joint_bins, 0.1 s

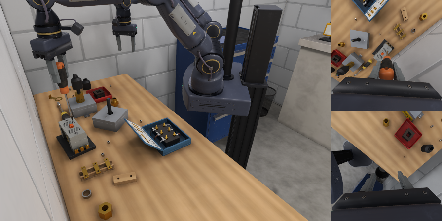R joints -8 46 37 81 -42 79 144, 481 1 1077, 0 0 -100, 100 0 0, 62. L joints 10 36 -37 47 6 89 -42, 503 525 1146, 0 0 -100, 5 100 0, 32. Torso joints 578. Base. Camera 68 1092 1425, 16 -83 -53, -98 -19 0

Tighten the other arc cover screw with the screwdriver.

128 128 128 128 128 128 128 143 125 132 125 125 131 129 154 0 128 128 128 128
